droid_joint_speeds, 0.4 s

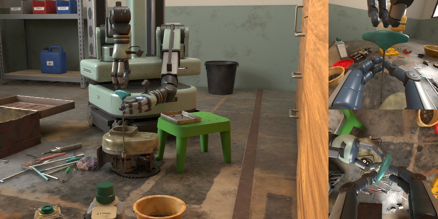R joints 18 98 199 0 -98 26, 633 -360 368, 0 0 -100, 72 -70 0, 25, tips 0 -22 145, 12 20 146, -12 21 147. L joints -31 69 200 106 -41 -26, 631 -352 277, 34 -93 -11, -94 -34 0, 1, tips 0 9 145, 12 -8 147, -12 -8 146. Torso joints 18. Camera 1989 -900 585, -87 45 -21, 46 89 0

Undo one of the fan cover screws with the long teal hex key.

[0.00, -0.09, -0.007, 0.00, 0.08, 0.62, 0.80, 0.000, 0.000, 0.000, 0.000, 0.000, 0.000, 0.000, 0.000, 0.000, 0.00, 0.00, 0.000, 0.00, 0.00, 0.00, 1.00, 0.000, 0.000, 0.000, 0.000, 0.000, 0.000, 0.000, 0.000, 0.000, 0.000]
